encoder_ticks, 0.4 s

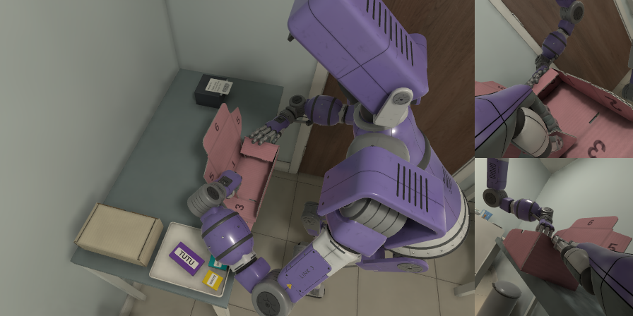R joints 11 26 10 90 113 -73 -95, 351 -189 723, 23 67 -71, 38 61 70, 26, tips 56 104 73, 27 140 100, 5 150 105, -17 146 96. L joints 50 34 -32 105 83 -79 -67, 402 66 785, 3 -20 -98, 22 96 -19, 0, tips 15 -39 123, 20 -51 124, 5 -53 124, -13 -54 122. Torso joints 391. Base. Camera 236 501 1670, 18 -53 -83, -95 -32 -1
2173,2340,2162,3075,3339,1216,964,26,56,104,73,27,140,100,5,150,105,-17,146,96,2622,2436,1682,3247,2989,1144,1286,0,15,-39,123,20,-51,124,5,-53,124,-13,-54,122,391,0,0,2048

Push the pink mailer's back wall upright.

2171,2343,2154,3079,3312,1238,979,11,55,103,75,19,125,112,6,143,112,-17,143,99,2506,2477,1700,3383,2854,1280,1287,0,17,-57,116,20,-41,120,5,-48,122,-12,-49,120,390,0,0,2048
